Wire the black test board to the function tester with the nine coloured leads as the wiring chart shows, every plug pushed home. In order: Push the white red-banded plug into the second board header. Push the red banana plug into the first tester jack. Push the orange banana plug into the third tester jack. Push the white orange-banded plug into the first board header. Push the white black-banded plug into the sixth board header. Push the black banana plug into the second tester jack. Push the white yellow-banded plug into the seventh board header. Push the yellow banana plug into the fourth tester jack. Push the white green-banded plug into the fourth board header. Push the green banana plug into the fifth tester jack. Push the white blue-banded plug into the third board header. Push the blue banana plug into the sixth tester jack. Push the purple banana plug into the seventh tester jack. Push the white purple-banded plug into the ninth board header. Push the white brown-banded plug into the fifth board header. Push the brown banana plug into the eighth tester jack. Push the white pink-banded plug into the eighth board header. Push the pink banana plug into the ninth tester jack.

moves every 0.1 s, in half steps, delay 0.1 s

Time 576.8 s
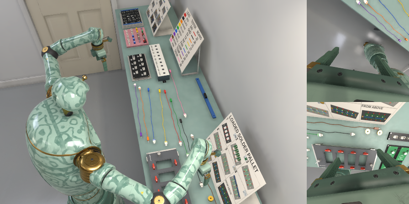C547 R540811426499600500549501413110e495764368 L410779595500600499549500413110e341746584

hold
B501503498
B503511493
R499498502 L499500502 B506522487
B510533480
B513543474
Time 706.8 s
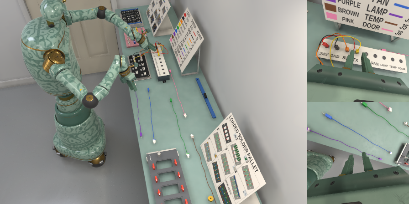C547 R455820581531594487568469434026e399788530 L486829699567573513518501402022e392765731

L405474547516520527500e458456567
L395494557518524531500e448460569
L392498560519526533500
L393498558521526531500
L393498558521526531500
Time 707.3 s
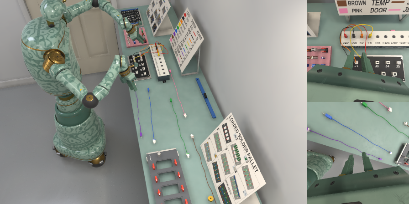C547 R455819581531594487568469434026e399788530 L463821711552584513497517401022e380752749

L391498561521524534500
L392498560519524533500
L403498553517522529500
L417498547517520526500
L438498534513514519500
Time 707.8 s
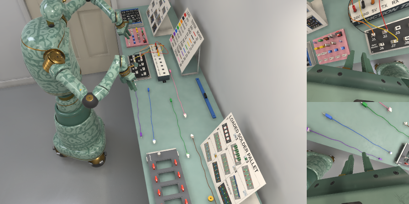C547 R455820581531594487568469434026e399788530 L436820726533593519470529409022e365748761

L463498521507508514500
L481500510
hold
hold
hold
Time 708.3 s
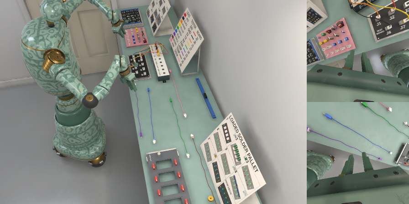C547 R455820581531594487568469434026e399788530 L427820731525594522460531414022e360747764

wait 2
B501497500
B503490500
B506482500
B509474500
B512468500
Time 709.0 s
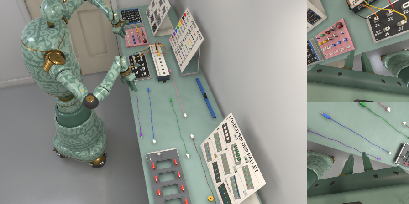C547 R456819578531594487568469434026e401788526 L429820728525594522460531413022e362747761

L501498498 B514462500
B516455500
B518448500
B519444500
B521439500
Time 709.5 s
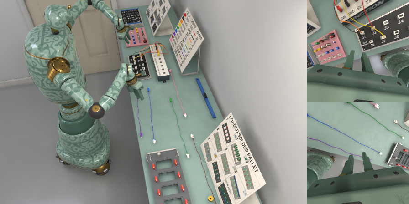C547 R468819558531594487568469434026e413788507 L440820708525594522460531413022e373747741

B522435500
R501500498 B523434500
B524431500
B525429500
B524429500
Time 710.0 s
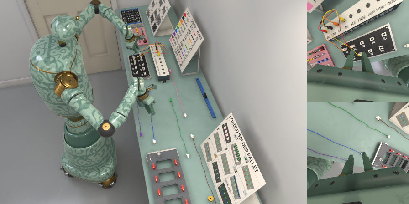C547 R486819527531594487568469434026e430788476 L458820677525594522460531413022e391747710

B525429501
B524431500
B523433500
B522437500
B521440500
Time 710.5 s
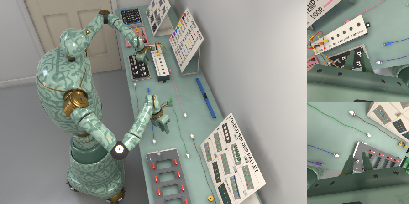C547 R505820494531594487568469434026e449788442 L477820644525594522460531413022e409747677

B519445500
B517450500
B516456500
B513462500
B510469500
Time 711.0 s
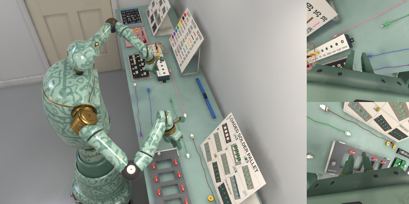C547 R519820468531594487568469434026e464788417 L492820618525594522461531414022e424747651

B508476500
B506485500
B503492500
hold
hold
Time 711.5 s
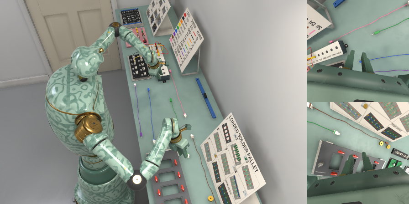C547 R525820458531594487568469434026e470788407 L498820608525594522461531414022e430747641

hold
hold
R500500500
R499504504496498502500
R501508511493494505500
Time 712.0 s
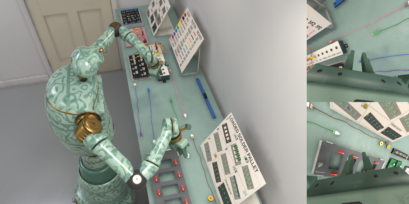C547 R525820458531594487568469434026e470788407 L497820608525594522460531413022e430747641

R504516520486488509500
R506526527481484513500
R505536539476478519500
R507542546470474522500e546492566
R509544550467470522500e549478575
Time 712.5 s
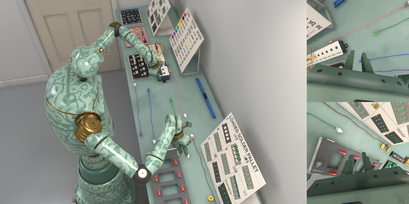C547 R526825464524595477578468447026e476789416 L497820608525594522461531413022e430747641

R510544549467470522500e545476579
R509544550466470524500e539484590
R509544550466470524500e532492597
R512542550467470522500e522500602
R512544550467470522500e510514607
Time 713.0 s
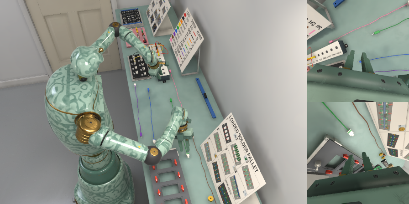C547 R529837477513588454595475480026e487785438 L497820608525594522461531413022e430747641

R512546547467470522500
R510548540467470522500
R508544531473474519500
R503538521478478516500
R501528514485484511500
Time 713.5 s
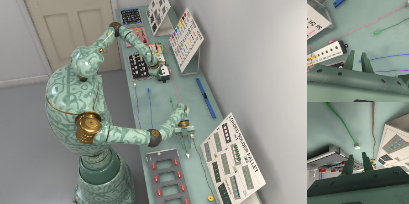C547 R532849488512573433599493509026e486790466 L497820608525594522461531413022e430747641

R501518508489488506500
R499510504
hold
hold
hold
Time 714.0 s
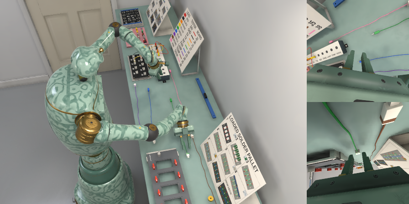C547 R532853490514568428598500518026e483793475 L497820608525594522461531413022e430747641

hold
hold
R500500497
hold
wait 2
R501504487
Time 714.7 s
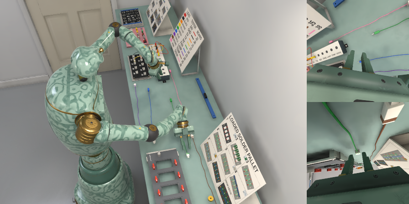C547 R532853490514568428598500518026e483793474 L497820608525594522461531413022e430747641

R503508476
R504512471
R503514476
R503516481499500502500
R502516489
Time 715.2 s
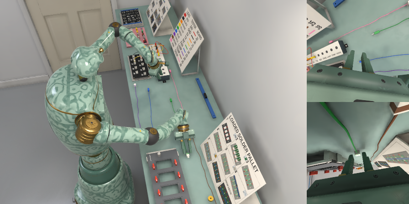C547 R533856484514568428598500518026e483794470 L497820608525594522461531413022e430747641

hold
R498502499
hold
R498500499501500498474
hold
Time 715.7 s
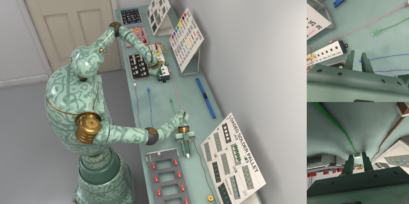C547 R534858483513568428598500519026e483795471 L497820608525594522461531413022e430747641

hold
hold
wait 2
R496490502504504498500
R493480502511508494500
R489466504519516487500
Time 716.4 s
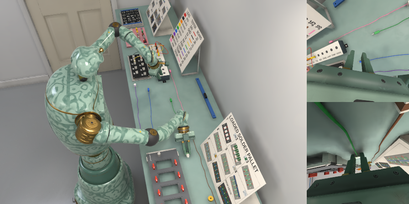C547 R533857483513570429599498517015e483795469 L497820608525594522461531413022e430747641

R485460508524522484500
R484464512531528479500 L501502496503502503500
R483472514534532476500 L504510493505506507500
R481478515537534476500 L509518484509512514500
R483480517538534475500 L514526478514516520500
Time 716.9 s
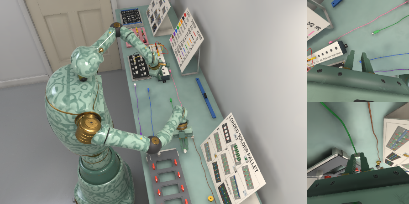C547 R529849486513583446598480492015e486791455 L498821607522595524457531415022e432747640

R483480517539534473500 L519534469517522526500
R484480515538532475500 L522540466522526530500
R484478518538532475500 L523544462525530532500
R484478518538532475500 L524544463524530534500
R486476517538532475500 L524542463524530534500
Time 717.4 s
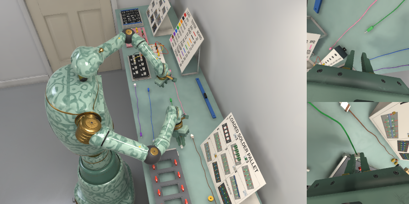C547 R525843491522594472583467455015e485790440 L503832599505592538431531434022e450749625

R486476517538532475500 L524542463524530534500
R487476518538532475500 L526542464525530532500
R488474516538532475500 L526542464525530532500
R487474515537530473500 L526544467525530532500
R488474514535530475500 L522546472523528531500
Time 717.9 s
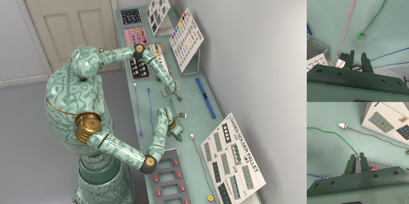C547 R522837495539592496558472423015e481793429 L510843589490581557409517461022e466760601

R489478512531526479500 L516544479522524527500
R491482511524520484500 L512538486517522523500
R493488508515512489500 L508526494512516516500e494552455
R496494505509508492500 L505516497508510509500e494538473
Le495518490
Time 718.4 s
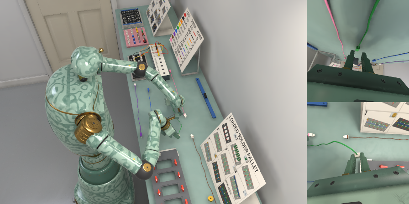C547 R520832498552585507539483409015e477796423 L514853584486569571402500480022e469777580

L500502500503502500500
hold
hold
hold
hold
L497504513
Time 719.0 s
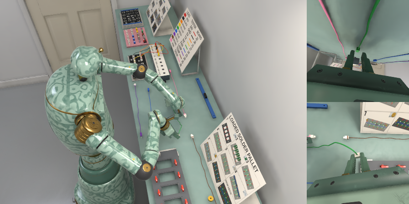C547 R520832498553584507537484409015e476796423 L514853584487568572402500482022e468779578

R498498499 L495510524498502499500
L495514527
L495514524499502502500
L495516517
L497516513
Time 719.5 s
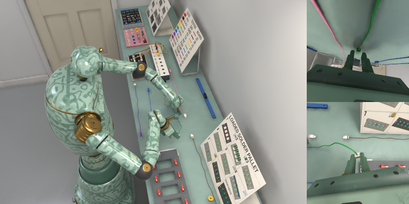C547 R520832498553584507537484409015e476796423 L513856590487568572402500483022e467780583

L498510506
hold
hold
L500498500501500498478
hold
hold
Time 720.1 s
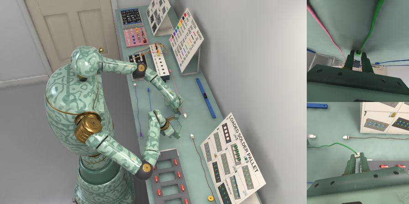C547 R520832498553584507537484409015e476796423 L513858591487568572402500483017e467781583

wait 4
L498500499
L500500497
hold
hold
hold
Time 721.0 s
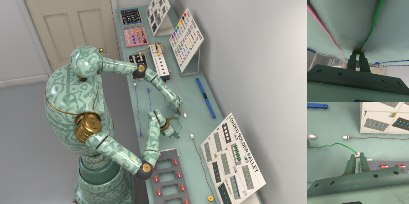C547 R520832498553584507537484409015e476796423 L513858590487568572402500483011e467782583

R499494504503502497500 L497490497495496496500
R499488507507506495500 L494480495492492491500
R498482509509508492500 L492466491488486484500
R498480509509508492500 L489458485483480477500
R499480510509510492500 L487458478478474470500
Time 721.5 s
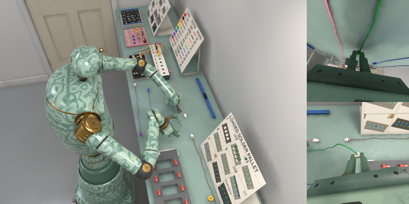C547 R519830499557582509533487406015e476796423 L512853589489574567403507476011e467777588

R499478510512510492500 L487462475475470468500
R499478510512510492500 L490466472474468466500
R498480509511508491500 L491466471475468465500
R499480510511508491500 L491466471475468465500e485454545
R499480510509508492500 L491466474475468465500e482458545
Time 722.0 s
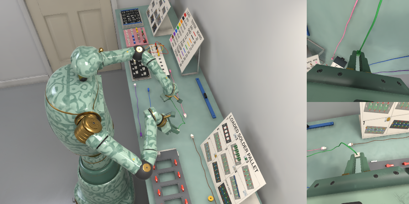C547 R519825502563577512525495403015e476797424 L509844582498588548419527448011e465764602

R498484509508508494500 L492464472473468463500
R498488506507506495500 L492464472473470463500
R499492504505504497500 L492462472475470465500
L492464472474470466500
L494462473472468465500
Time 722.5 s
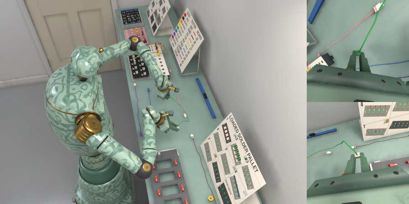C547 R519821503567573513519500402015e476799426 L507835575517594529448534422011e460755614

L494462473473468463500
L494462476475470465500
L494464476478472467500
L496468480480476472500
L496474483484482478500
